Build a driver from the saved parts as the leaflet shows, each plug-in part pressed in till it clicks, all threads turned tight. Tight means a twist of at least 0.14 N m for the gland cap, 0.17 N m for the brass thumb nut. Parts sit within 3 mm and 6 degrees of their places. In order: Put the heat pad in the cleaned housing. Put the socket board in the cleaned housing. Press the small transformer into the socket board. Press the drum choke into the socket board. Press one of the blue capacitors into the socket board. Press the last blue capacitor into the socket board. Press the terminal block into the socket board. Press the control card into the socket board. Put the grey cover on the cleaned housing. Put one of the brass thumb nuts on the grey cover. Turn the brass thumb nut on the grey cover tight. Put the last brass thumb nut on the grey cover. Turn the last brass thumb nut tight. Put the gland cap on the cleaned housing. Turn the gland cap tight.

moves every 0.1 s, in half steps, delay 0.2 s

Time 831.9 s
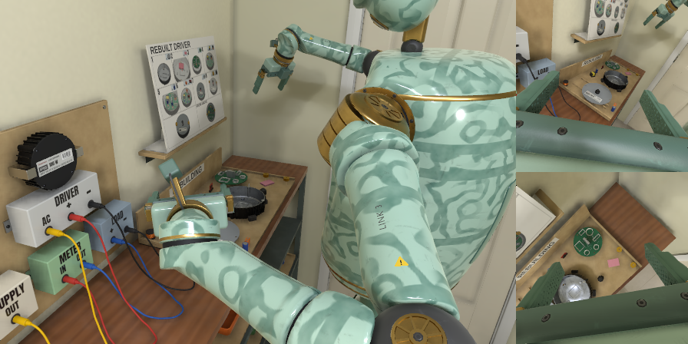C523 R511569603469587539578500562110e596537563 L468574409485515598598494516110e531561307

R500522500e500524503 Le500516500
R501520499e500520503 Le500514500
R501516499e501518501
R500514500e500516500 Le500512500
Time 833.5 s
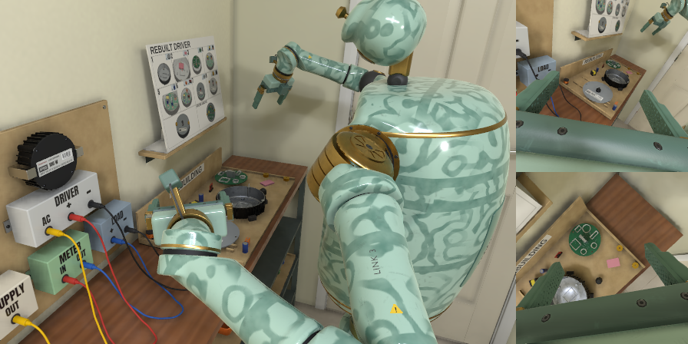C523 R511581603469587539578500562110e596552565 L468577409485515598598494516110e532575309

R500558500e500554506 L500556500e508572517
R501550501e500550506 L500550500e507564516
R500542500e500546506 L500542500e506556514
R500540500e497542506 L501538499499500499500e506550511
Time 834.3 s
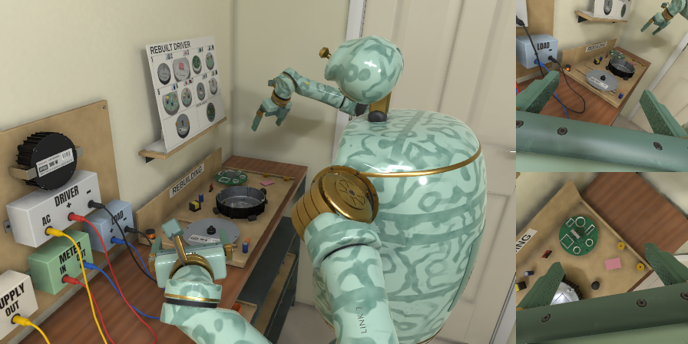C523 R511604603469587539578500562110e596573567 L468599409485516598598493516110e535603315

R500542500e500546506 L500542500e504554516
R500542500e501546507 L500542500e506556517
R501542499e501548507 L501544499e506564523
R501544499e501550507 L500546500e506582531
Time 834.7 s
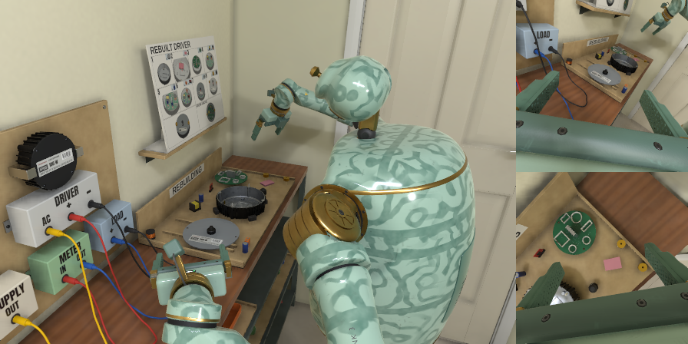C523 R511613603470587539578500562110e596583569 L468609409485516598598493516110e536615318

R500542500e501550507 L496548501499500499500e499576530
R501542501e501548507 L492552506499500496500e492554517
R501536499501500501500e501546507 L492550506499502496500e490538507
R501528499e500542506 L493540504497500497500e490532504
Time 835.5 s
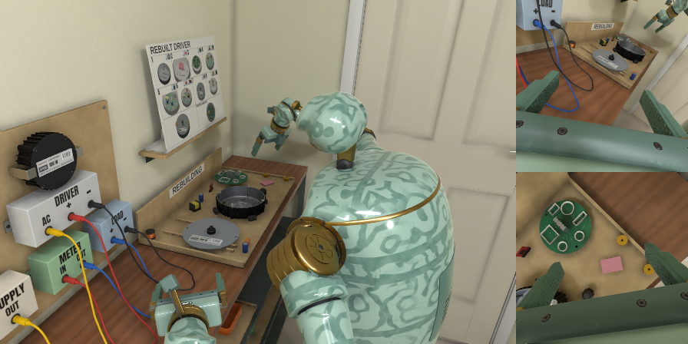C523 R511628603469587539578500562110e596602572 L465627410486518597598490516110e536638325

hold
hold
R501516499500500500460 L500502500
R504534496500500500460
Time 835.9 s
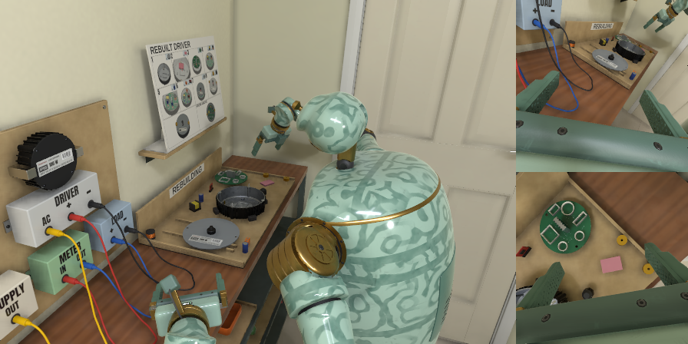C523 R511627603469587539578500562110e596603572 L466627410486518597598490516110e535638325

R504556496499500499476
R506574497
R508582497500500500500
R508580497
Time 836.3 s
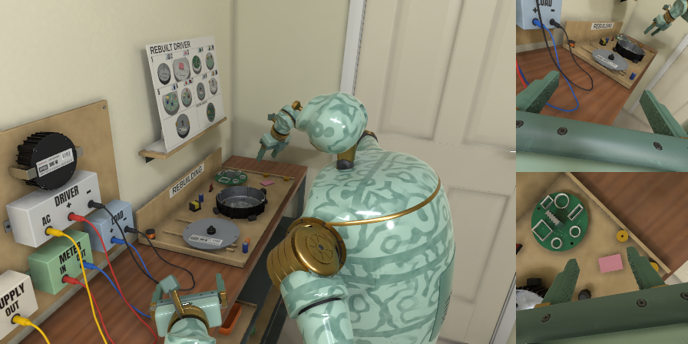C523 R512635602469587539578500562066e598605571 L466627410486518597598490516110e535638325

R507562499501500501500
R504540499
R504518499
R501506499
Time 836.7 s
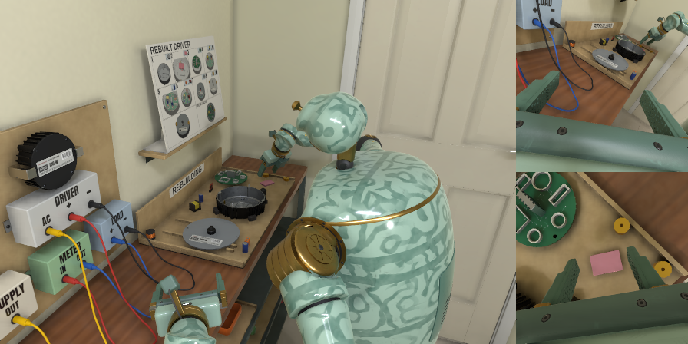C523 R513651602469587539579500562066e601609570 L466627411486518597598490516110e535638325

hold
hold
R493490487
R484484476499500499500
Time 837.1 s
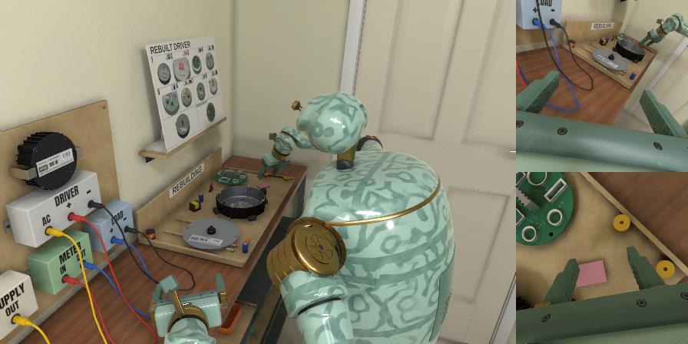C523 R514653602469587539578500562066e602609570 L466627411486518597598490516110e535638325

R484492470
R486504472500498500500
R492518480
R497530494
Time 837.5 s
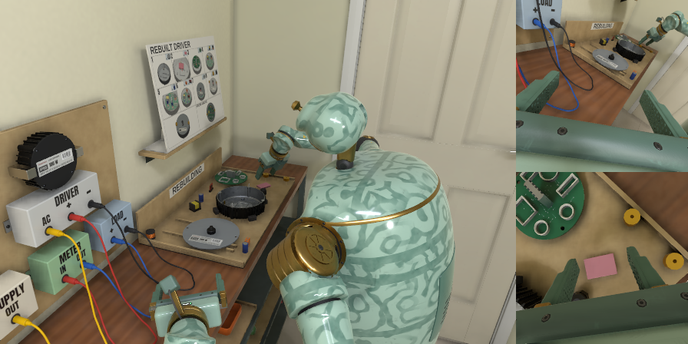C523 R511652597469587539578500562066e600609570 L465627411486518597598490516110e535638325

R500534500
R500532500
R500518500
hold
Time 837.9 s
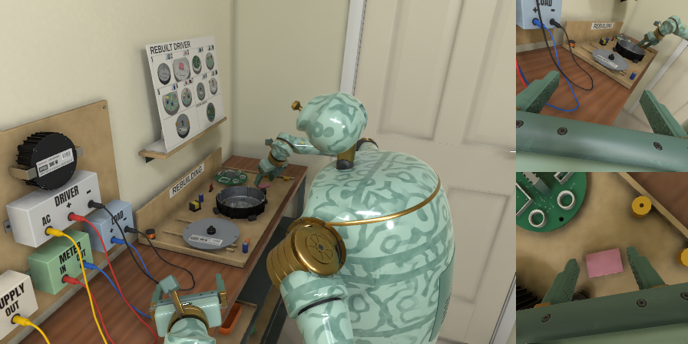C523 R510658595469587539578500563066e599612570 L466627411486518597598490516110e535638325

hold
R503498500501500501480
hold
hold
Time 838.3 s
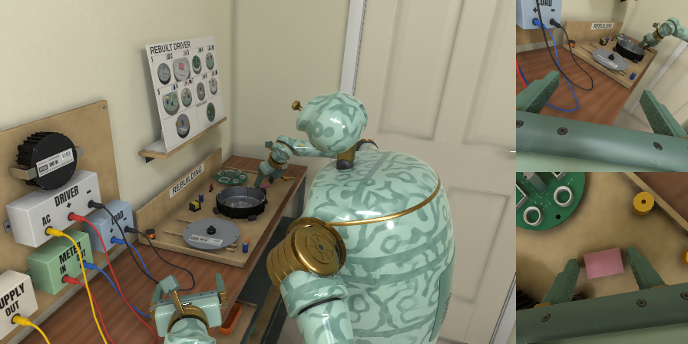C523 R510660595469587539578500563065e599612570 L466627411486518597598490516110e535638325

hold
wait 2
R497484497
R494466492500496500500
R484450473500488500500
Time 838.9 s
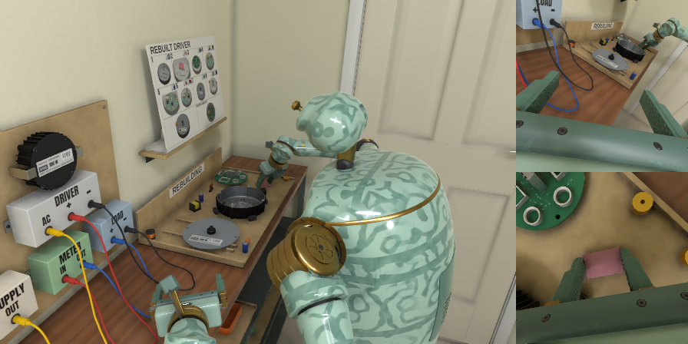C523 R510660595469587539578500563049e600612570 L466627411486518597598490516110e535638325

R476440453501480501500
R470440434501474501500
R469448421501472501500
R466462412500470500500
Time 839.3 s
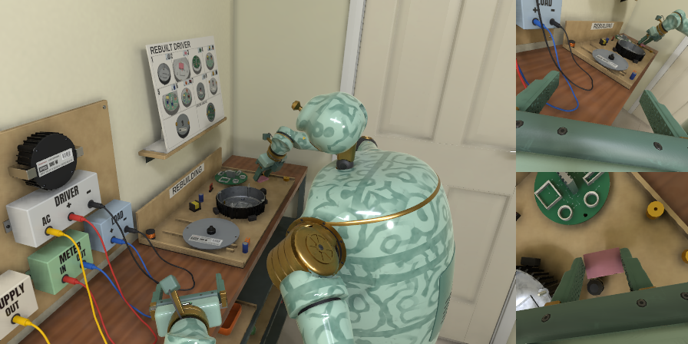C523 R506648588464586536571500571049e598610571 L466627411486518597598490516110e535638325

R462476408500468500500
R458498407499468499500
R458518410499468499500
R458534421499472499500
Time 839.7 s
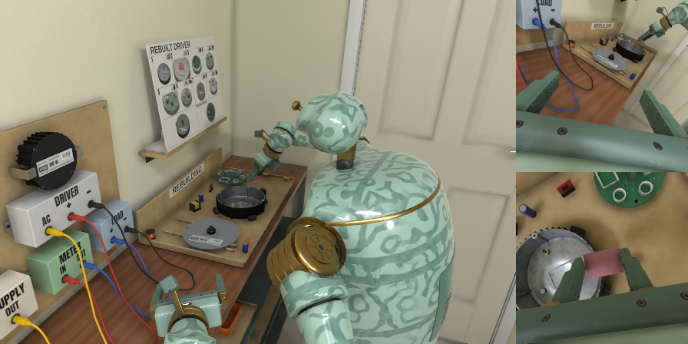C523 R499641569456586527553499585049e592610572 L466627411486518597598490516110e535638325

R460542435499478499500e459520499
R470538456499484499500
R480526475499490501500
R492514489
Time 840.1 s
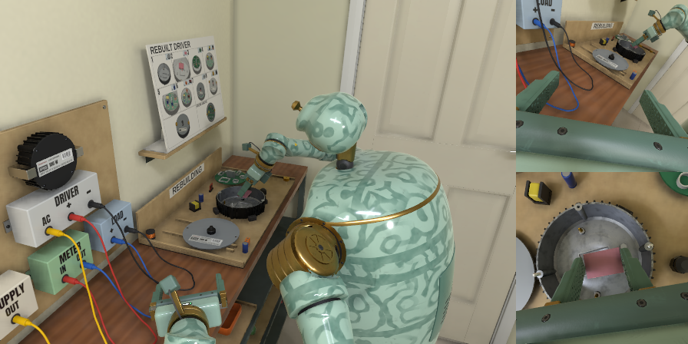C523 R490649553454587518535499594049e582614571 L466627411486518597598490516110e535638325

R497504497500498500500
hold
hold
hold
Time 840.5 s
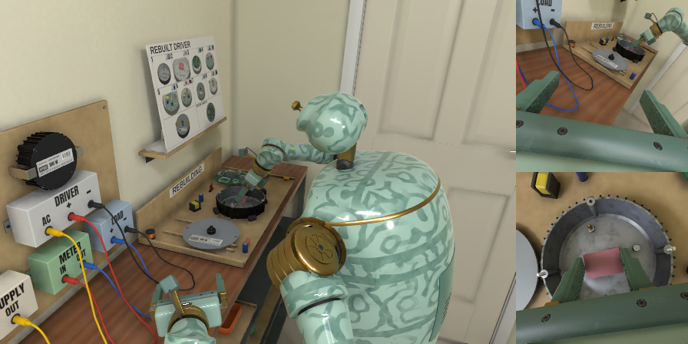C523 R488652550453587516532500595049e579616571 L466627411486518597598490516110e535638325

hold
R501498501
hold
R501498501
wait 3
R500514500
R500528500
R500534500
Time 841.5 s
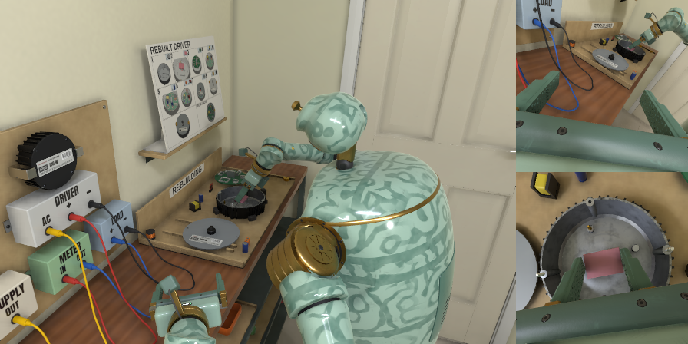C523 R488652551453587516532500595049e579616571 L466627411486518597598490516110e535638325

R501528499
R501516499
hold
R500500500499502499500
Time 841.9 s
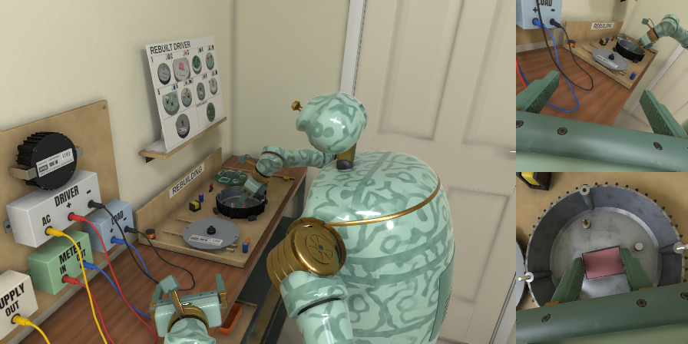C523 R488658551453587516532500595049e580619570 L466627411486518597598490516110e535638325

hold
R500500500500500500500
hold
R501500499500500500510
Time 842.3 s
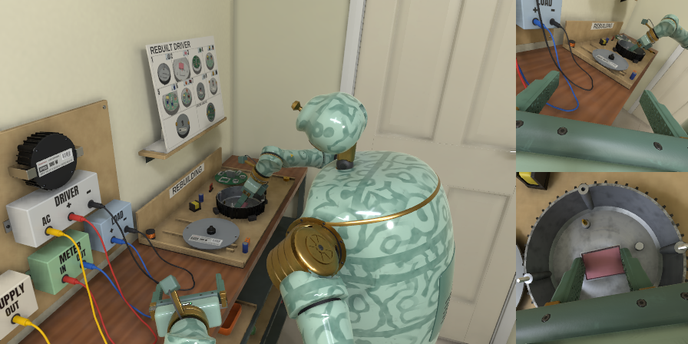C523 R488659551453587516533500594049e580619570 L466627411486518597598490516110e535638325

R501500499500500500509
hold
R500498500
hold
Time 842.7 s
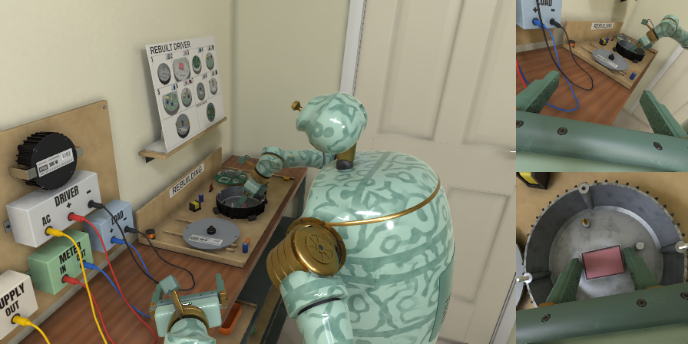C523 R488659551453587516533500595058e580619570 L466627411486518597598490516110e535638325

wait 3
R500484500
R497468506
R492452523
R484446544500500500470
R482452566
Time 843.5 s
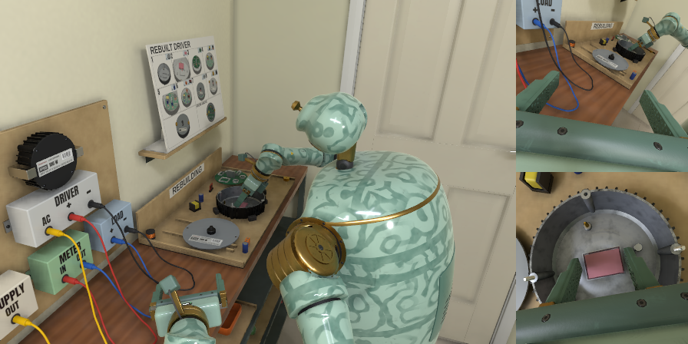C523 R488655551453587516533500595058e579618571 L466627411486518597598490516110e535638325

R483462582
R486474591501500501500
R487484595501500504500
R487492595503500506500
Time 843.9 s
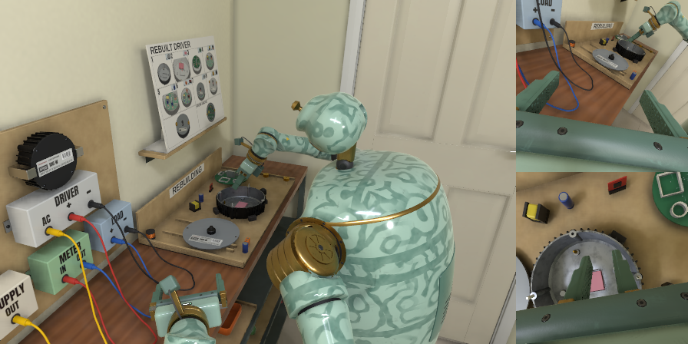C523 R484645564453587516533500595028e579613571 L466627411486518597598490516110e535638325

R487500595503500506500
R487504595503500506500
R487508595503500506500
R486510588504500507500
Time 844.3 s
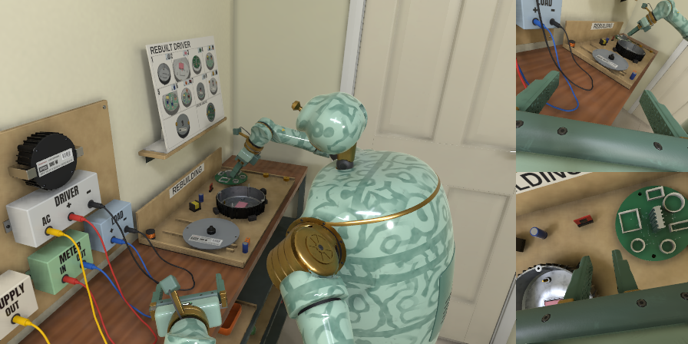C523 R480644585450585516532501595028e578612572 L466627411486518597598490516110e535638325

R487512578504502507500
R490512558
R493508538
R496504518501500501500
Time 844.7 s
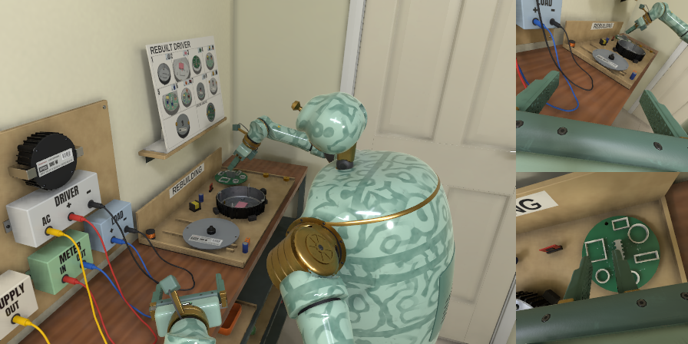C523 R477646604447583518532501595028e574613571 L466627411486518597598490516110e535638325

R500500506501500501500
hold
hold
hold
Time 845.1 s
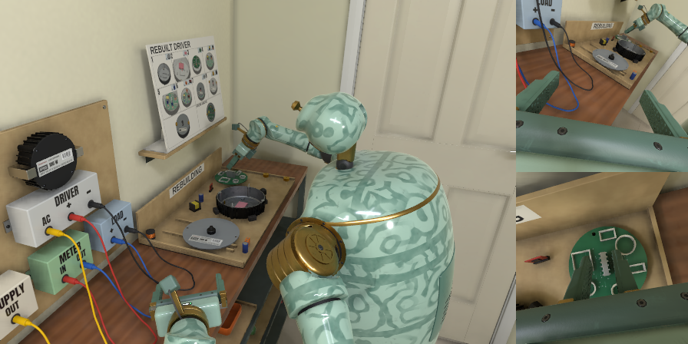C523 R476647610446582518532500595028e571614570 L466627411486518597598490516110e535638325

hold
R500516500
R499532501
R499538501
R500534500
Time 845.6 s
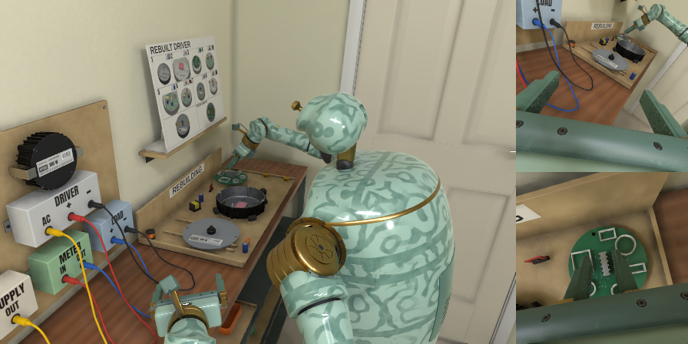C523 R476648610446582518533500595028e571614570 L466627410486518597598490516110e535638325

R501520499
hold
hold
R500498500500500500472
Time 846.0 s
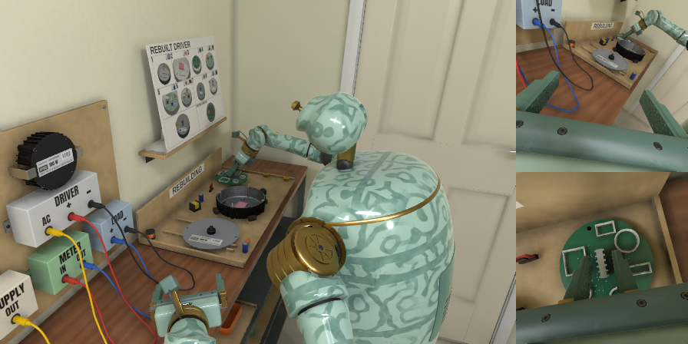C523 R476655610446582518532500595028e571617570 L466627411486518597598490516110e535638325

hold
hold
hold
hold
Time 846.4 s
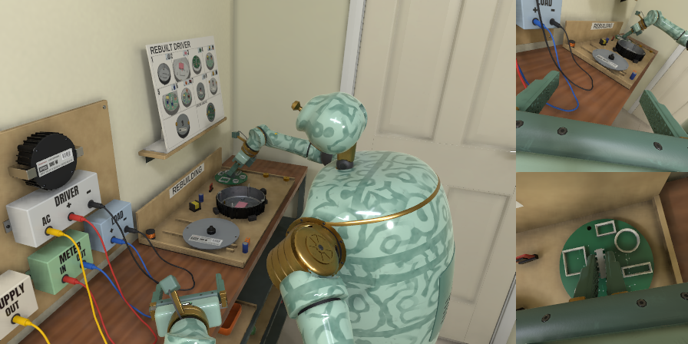C523 R476655610446582518532500595011e571617570 L466627411486518597598490516110e535638325

hold
R503486494
R504472484
R508458460501498501500
R514454435
R516452419500496500500
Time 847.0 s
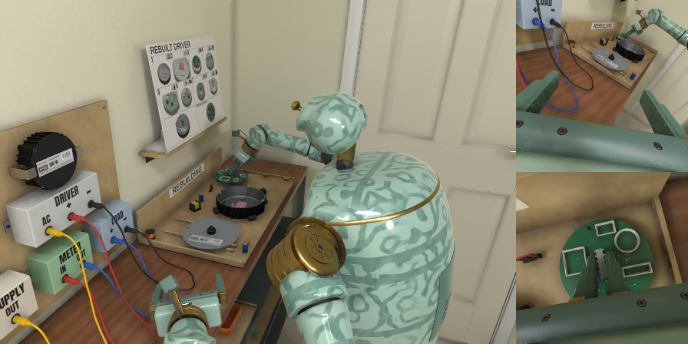C523 R476653608446582518533500595011e572616570 L466627411486518597598490516110e535638325

R514454412
R514456407
R513460405500498500500
R513468402
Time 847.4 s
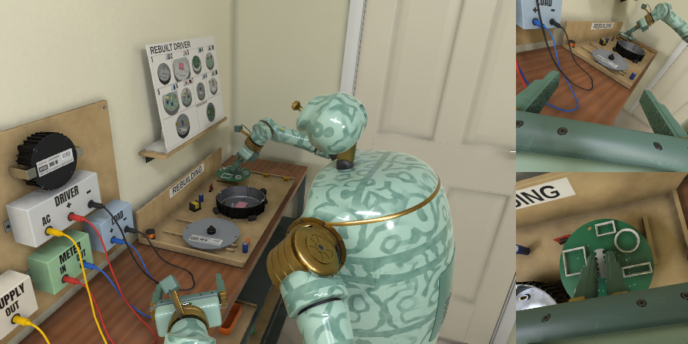C523 R479643592445582518531500595011e579613571 L466627411486518597598490516110e535638325

R513474402
R514484401
R518498402499502499500
R521520414
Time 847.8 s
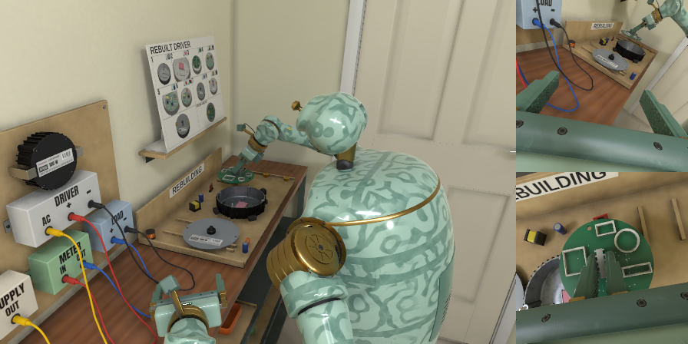C523 R483636572445582518530499595011e582611572 L466627411486518597598490516110e535638325

R521536428499502501500
R514540455499502501500
R507534482500502500500
R503518494
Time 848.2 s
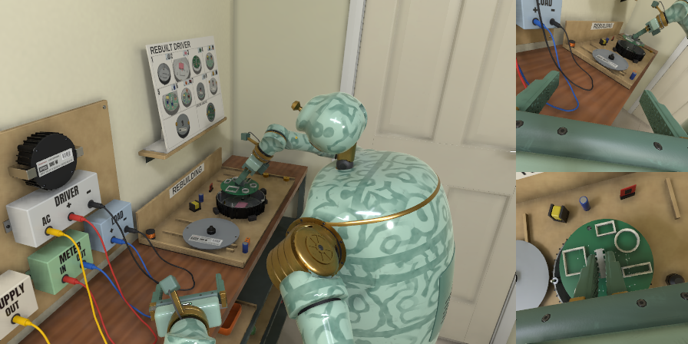C523 R486638555446582518531499595011e581612572 L466627410486518597598490516110e535638325

hold
hold
R500510500499500499500
R500524500
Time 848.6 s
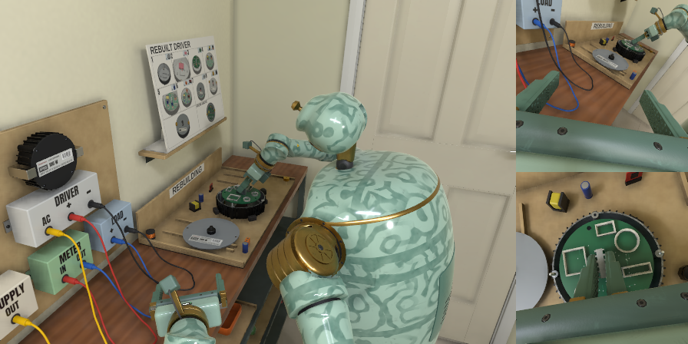C523 R488644551446582519532500595011e582614571 L466627411486518597598490516110e535638325

R500532500
R501532499
R501526499
R501520499
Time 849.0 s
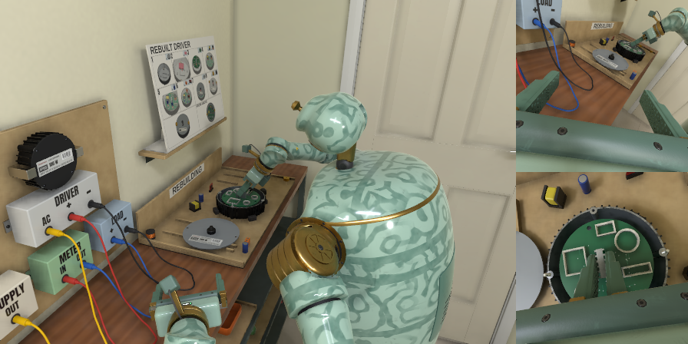C523 R488649551446582518533500595011e582616571 L466627411486518597598490516110e535638325

R500514500
R500514500
hold
hold
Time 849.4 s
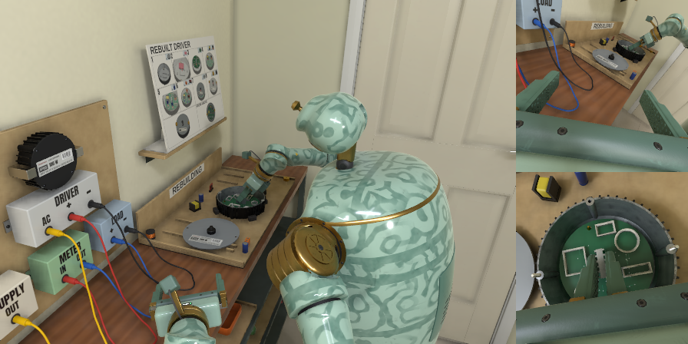C523 R488654551446582518532500595011e583618570 L466627411486518597598490516110e535638325

R500500500500500500510
R500500500500500500507
hold
R501500499
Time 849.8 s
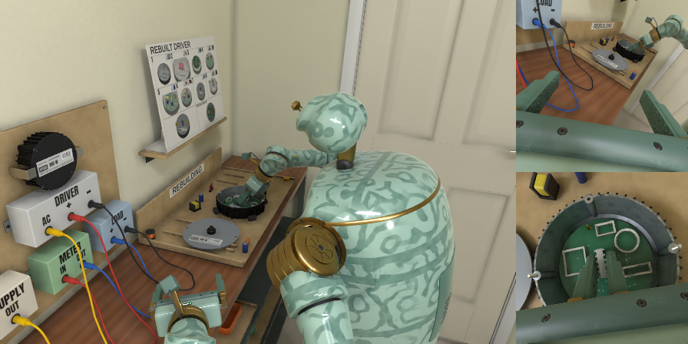C523 R488655551446582518532500595021e583619570 L466627411486518597598490516110e535638325

hold
hold
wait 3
R500482500
R497466500500502500500
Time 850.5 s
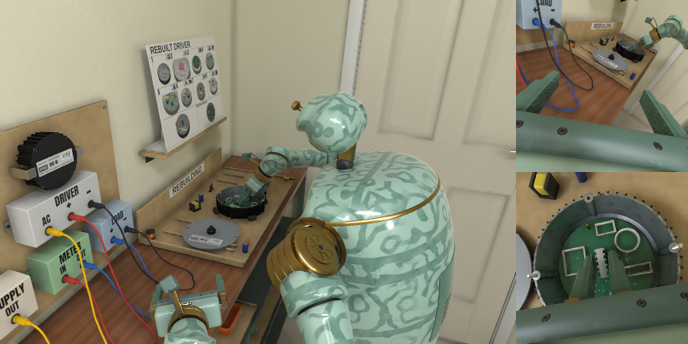C523 R488655551446582518532500595018e583619570 L466627411486518597598490516110e535638325

R476454499500506503500
R449452497503512506529
R424462494504520507500
R408476487504526507500e394476487
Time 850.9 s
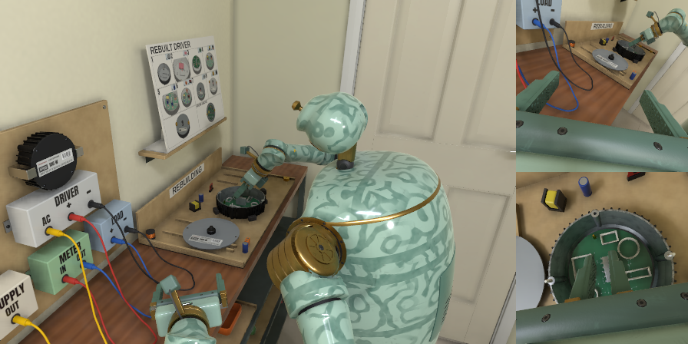C523 R484648551446581520535500594018e580617571 L466627411486518597598490516110e535638325

R405492484503528506500e390462480
R407504486501530504500e394456470
R412518489501528501500e400464462
R422524490500524500500e412468458
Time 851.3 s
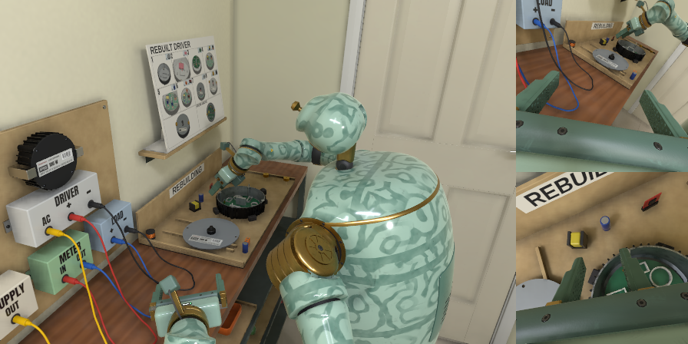C523 R465644548448579532553500585047e558612567 L465627411486518597598490516110e535638325

R442524493499518499500e436476465
R463516497499512501500e459482476
R483510500e482492490
hold
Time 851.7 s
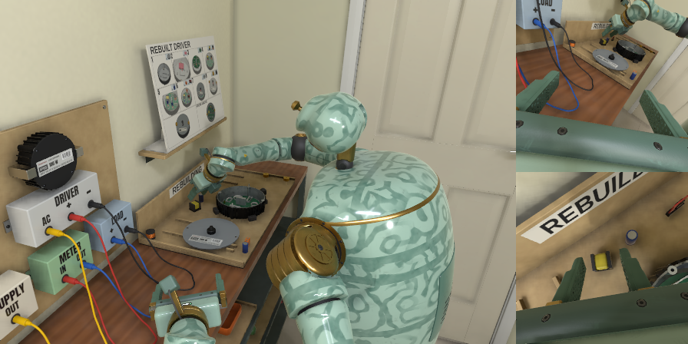C523 R450649546454579541566499575047e539605559 L465627410486518597598490516110e535638325

R501500499500500500500
hold
R500502500
R500510503
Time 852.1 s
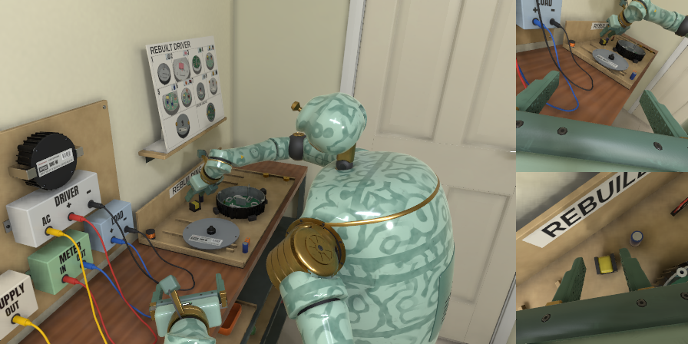C523 R448650546454579541567500574047e537604558 L466627411486518597598490516110e535638325

R500518503e500500500
R500526503e499496499
R500530503e497496497
R501528501e497500497
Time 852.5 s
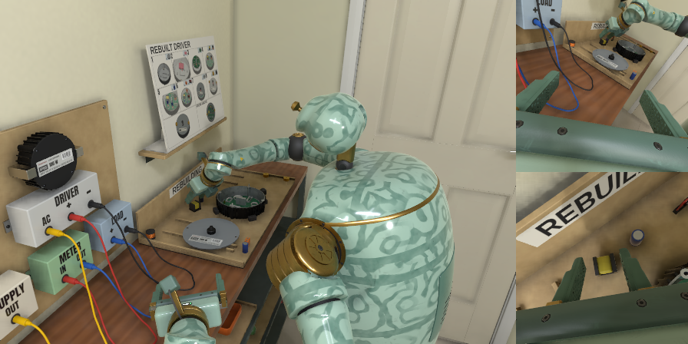C523 R448653546454579541567500574047e537605557 L466627411486518597598490516110e535638325

R500522500e499500499
hold
hold
hold
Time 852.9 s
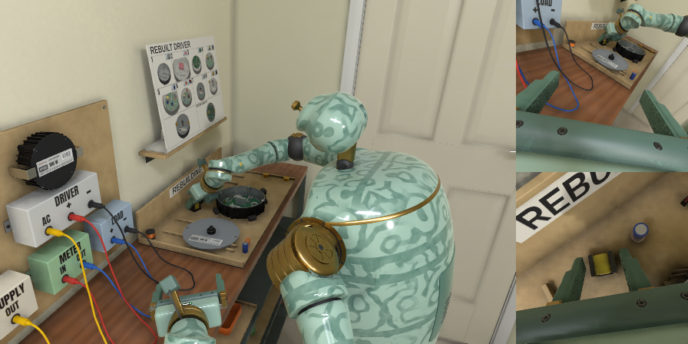C523 R448659547454579541567500574047e537604557 L466627411486518597598490516110e535638325

R503498500500500500470
hold
R500500500
hold
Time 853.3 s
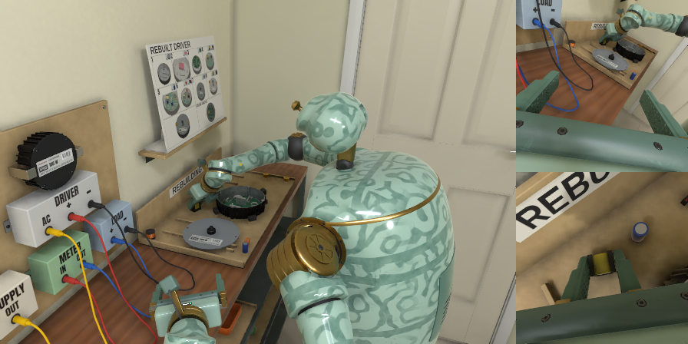C523 R448658547454579541567500574030e537604557 L466627411486518597598490516110e535638325

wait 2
R501486499500494500500e504484504
R501470499500486500500e514468511
R508458497500468500500e535470524
R518456496500450500500
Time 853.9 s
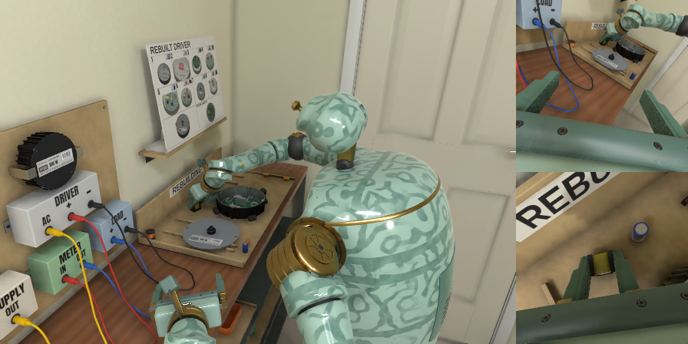C523 R448658547454579541567500575030e537603557 L466627411486518597598490516110e535638325

R525458494500442500500
R530464496500440500500
R533468496500438500500
R534472494500438500500
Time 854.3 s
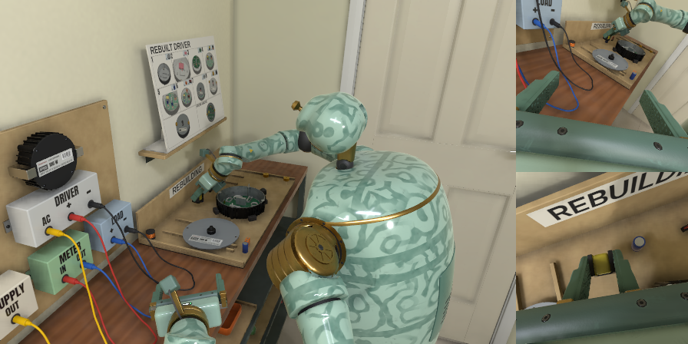C523 R451649546443579523538500592030e547598564 L466627411486518597598490516110e535638325

R537476494500438500500
R538480496500438500500
R540486497500438500500
R541488496500438500500
